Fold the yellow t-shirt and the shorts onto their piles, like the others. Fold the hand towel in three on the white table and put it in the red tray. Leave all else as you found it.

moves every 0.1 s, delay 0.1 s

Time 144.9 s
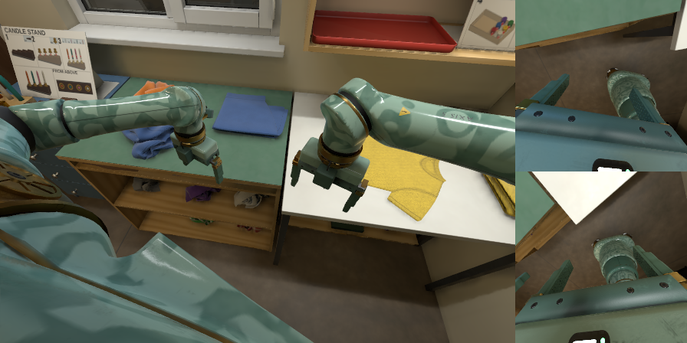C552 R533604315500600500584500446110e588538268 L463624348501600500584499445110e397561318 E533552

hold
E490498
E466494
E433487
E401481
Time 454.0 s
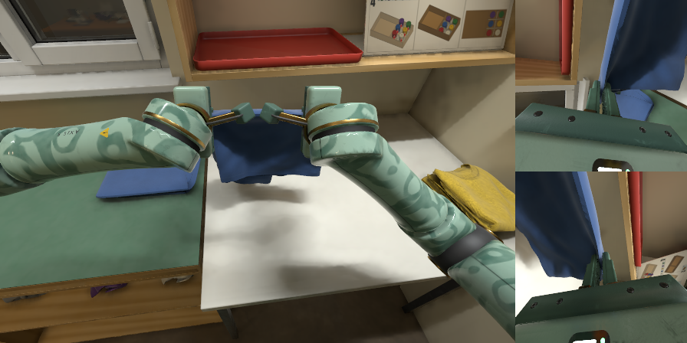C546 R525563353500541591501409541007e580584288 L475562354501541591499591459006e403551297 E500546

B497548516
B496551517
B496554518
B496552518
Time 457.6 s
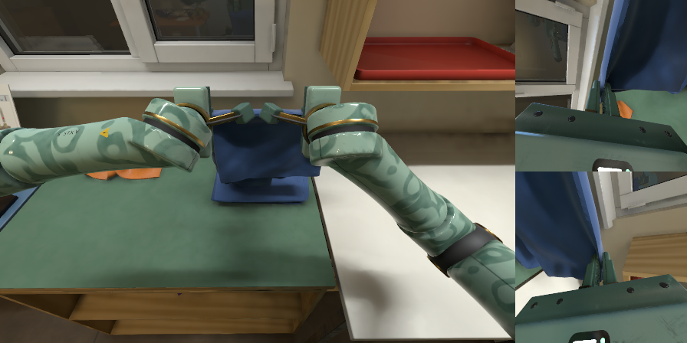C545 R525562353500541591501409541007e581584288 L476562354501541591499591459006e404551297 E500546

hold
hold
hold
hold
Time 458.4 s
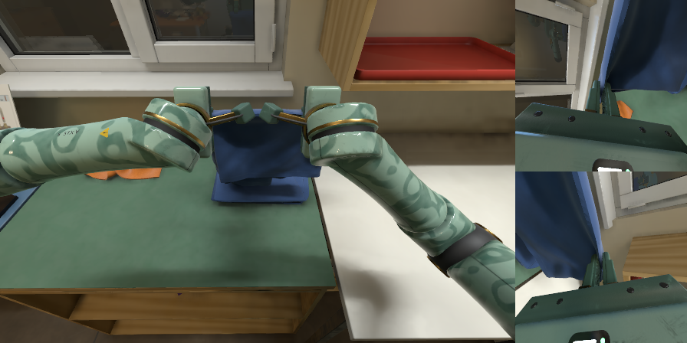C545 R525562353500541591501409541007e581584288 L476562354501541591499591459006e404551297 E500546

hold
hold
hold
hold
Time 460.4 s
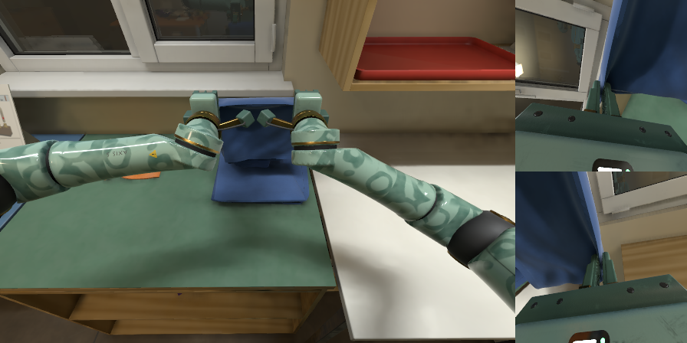C545 R525568378502516599500401516007e586579290 L475569378501516599500599484006e407555298 E500546

R501500522502499500500 L499500523
R500500523502499500500e496489508 L499500523502500500500
R501500523502500500500 L499500523
R501499523502500500500 L500500523502500500500
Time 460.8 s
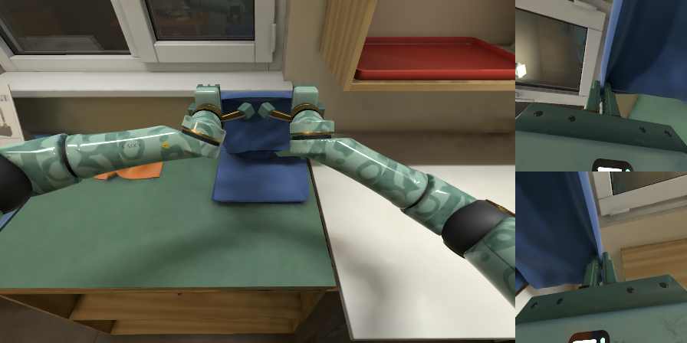C545 R525569389501512599500401512007e583574294 L475569390500513599500599487006e412554300 E500546

R500499523502500500500 L499500523
R501499523 L499499523502500500500e512494505
R501499523502500500500 L499499523502500500500
R501499523 L499499523502500500500
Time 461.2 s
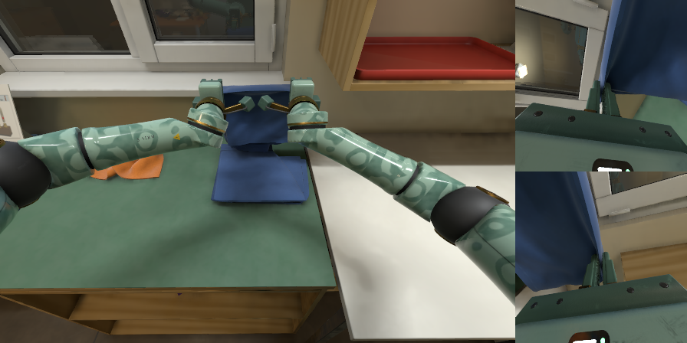C545 R525569399501510599500401510007e578571297 L476569400501510599500599490006e418553303 E500546

R501499523502500500500 L499499523
R501498523 L499498523502500500500
R501499521502500500500 L499498521
R501498518 L499498518
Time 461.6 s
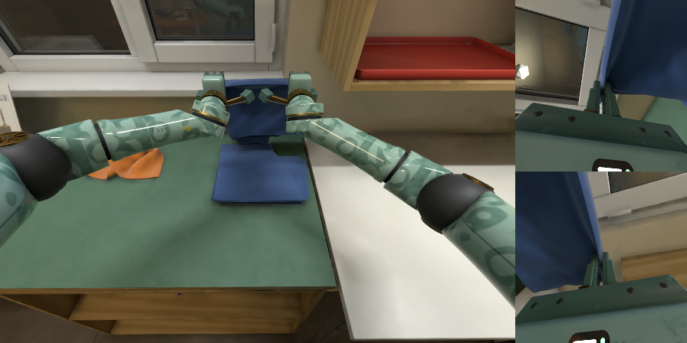C545 R525570408501509600500400509007e573568299 L476570409501509600500600491006e424553304 E500546

R501498513 L499498513501500500500
R501498509501501500500 L499498509
R501499504
L499498501
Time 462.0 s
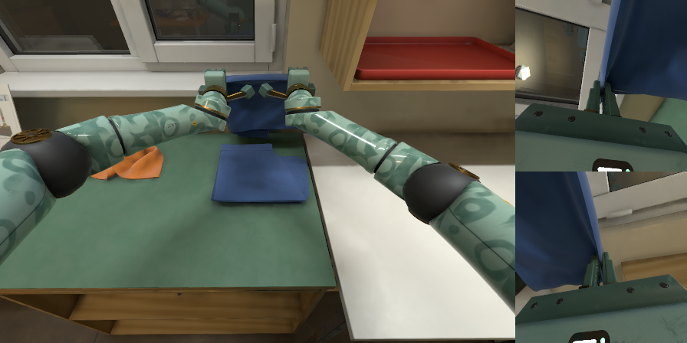C545 R525570415501507600500400507007e568565301 L476570415501508600500600492006e430552305 E500546

hold
hold
L499499499
hold
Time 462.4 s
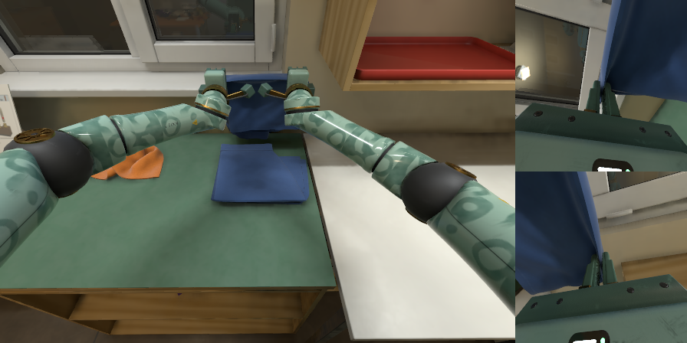C545 R525570415501507600500400507007e567565301 L476570416501508600500600492006e430552305 E500546

R501501499500500500500 L499501499
R501503498 L499503498500499500500
R501507496499500500500 L498507496499499499500
R501511495498501500500 L498510495498499499500
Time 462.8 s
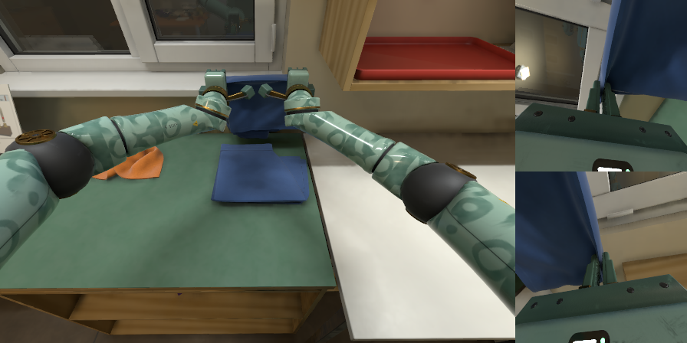C545 R525570415501507600500400507007e567565301 L476571415501508600500600492006e430553305 E500546

R500514493497501500500e504503498 L498513494498500500500
R500515492497500500500e505504498 L498515492497500500500e496503499
R501515491497500500500 L499516491497499500500e496503498
R501516489497500500500 L499515490497499500500
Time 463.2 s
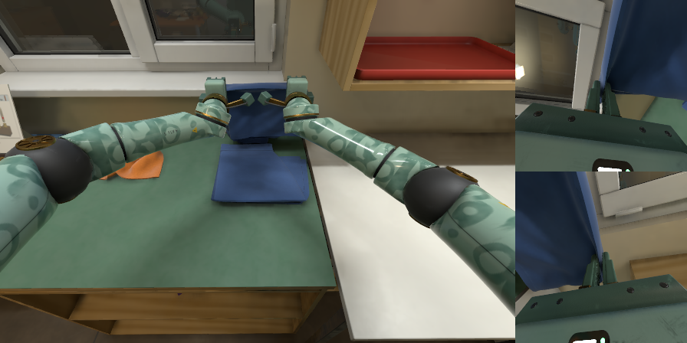C546 R525576413501512599500401512007e569567300 L475576413501512599500599488006e429555304 E500546

R501515488497501500500 L499516489497500500500
R501515488497501500500 L499514488498500500500
R501514488497500500500 L499514487498499500500
R501513487497500500500 L499513487497499500500
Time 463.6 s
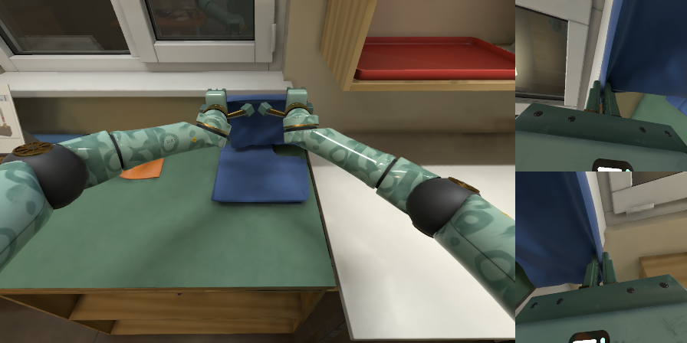C545 R525584408501517599500401517007e572572298 L475584408501516599501599484006e426558303 E500546

R501512486497500500500 L499511487497500500500
R500512485497500500500 L499511486497500500500
R500511485497501500500 L499511485497500500500
R501510484497501500500 L499509484497500500500
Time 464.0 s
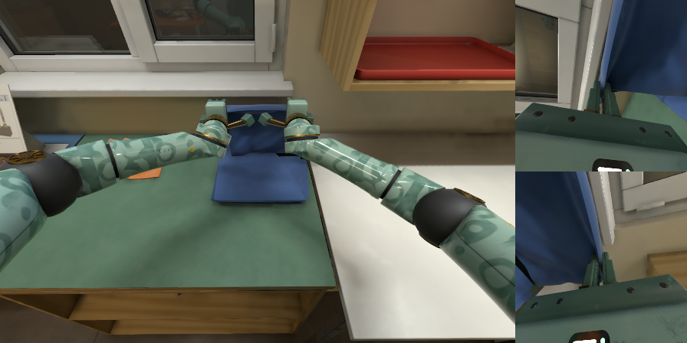C545 R525589402500521598500402521007e575575296 L475590403501521598500598479006e422560302 E500546

R501509484497500500500 L499509483497499500500e491501497
R500510483497500500500 L499509483497499500500
R501509483497501500500 L500509484497500500500
R500509483497501500500 L499510484497500500490
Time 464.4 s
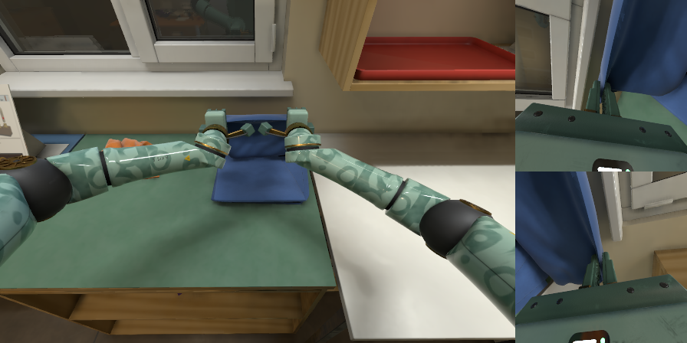C545 R525594396501526597500403526007e578579293 L475594396501525597501597475006e418562301 E500546

R500509484497500500500 L499510483497500500500
R500511484497500500500e508505494 L500509483497499500500
R501511484497500500500 L500510484497499501500
R500511484497500500500 L500511485497500500500
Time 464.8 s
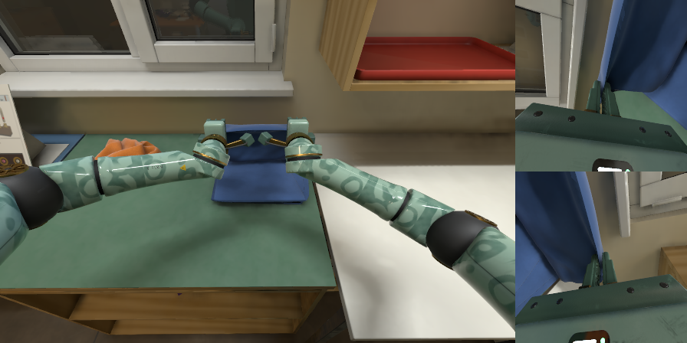C545 R525597390501530596500404530007e581581291 L475598390501529596501596471005e416563299 E500546

R500511485497500500500 L499511485497500500500
R500511485497501500500 L499511485497500500500
R500511485497501500500 L500511485497500500500
R500511485497500500500 L500511486497499500500
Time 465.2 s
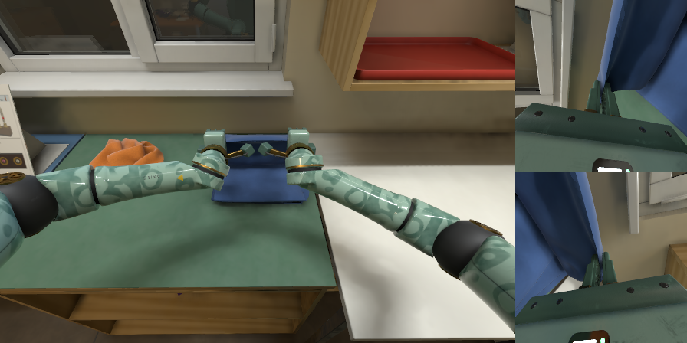C545 R525603382501534594500406534007e583585287 L475603383501534594500594466005e413567297 E500546

R500511486497500500500 L500510486497500500500e497502498
R500510488 L500509488498500500500
R500506491498500500500 L500506491498500500500
R500505493 L500505493
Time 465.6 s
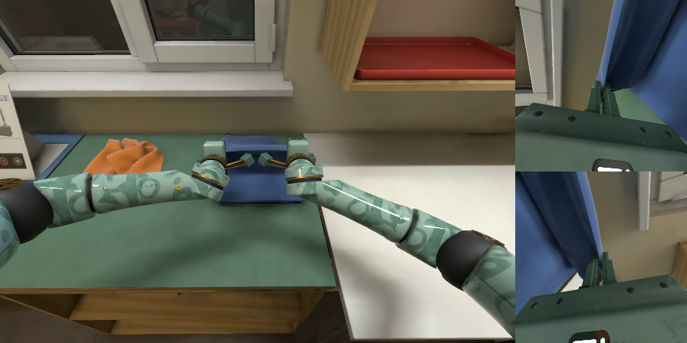C545 R525608377501537593500407537007e584587285 L475608378501537593500593463005e412568296 E500546

R501502496 L500502496
hold
hold
hold
